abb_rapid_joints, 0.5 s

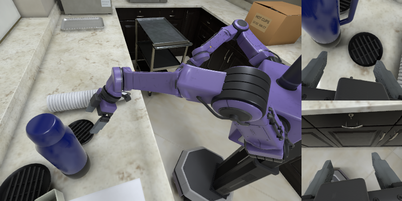R joints 113 43 71 122 72 54 -166, 469 -15 80, 33 46 -82, 81 -58 0, 77. L joints 147 22 6 85 -50 -59 98, 630 442 157, 37 49 -79, 81 -58 1, 94. Torso joints 726. Camera 302 627 636, 29 -61 -74, -86 -50 7
T_ROB_R: MoveAbsJ [113.2,42.7,70.7,122.0,72.1,54.5,-166.1], vmax, fine, tool0;
T_ROB_R: g_MoveTo 77.0;
T_ROB_L: MoveAbsJ [147.5,22.0,6.5,84.7,-50.5,-59.4,98.3], vmax, fine, tool0;
T_ROB_L: g_MoveTo 93.7;
Set_torso [726.1];

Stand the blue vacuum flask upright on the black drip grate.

T_ROB_L: MoveAbsJ [166.4,21.6,-1.2,93.2,-59.7,-58.7,96.2], vmax, fine, tool0;
